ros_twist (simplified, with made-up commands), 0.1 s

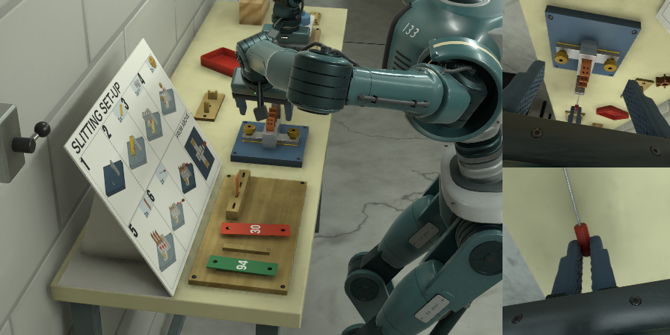R 389 -264 89, 0 -1 -100, 100 -1 0, 10. L 393 53 150, -3 -54 -84, 100 -8 1, 85. Base. Camera 216 1493 891, 12 -85 -52, -99 -15 1

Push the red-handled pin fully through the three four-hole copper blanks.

right_twist: {linear: {x: 0.003, y: 0.028, z: -0.001}, angular: {x: 0.00, y: 0.00, z: 0.00}}
right_gripper: {position: 0.000}
left_twist: {linear: {x: 0.000, y: 0.000, z: 0.000}, angular: {x: 0.00, y: 0.00, z: 0.00}}
left_gripper: {position: 0.085}
cmd_vel: {linear: {x: 0.000, y: 0.000}, angular: {z: 0.00}}
